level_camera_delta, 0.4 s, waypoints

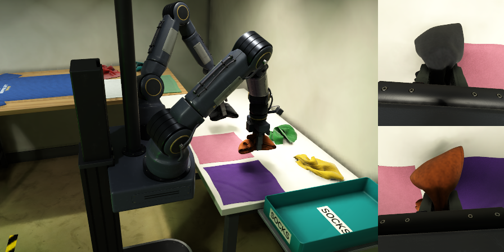R 283 666 1174, 7 100 2, 28 0 -96, 20. L 174 666 1519, 29 95 8, 28 0 -96, 30. Base. Camera 1568, 0 44 90, 100 -1 0

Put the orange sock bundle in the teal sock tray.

R499500499500500499498 L500500500500501499499 B492449500
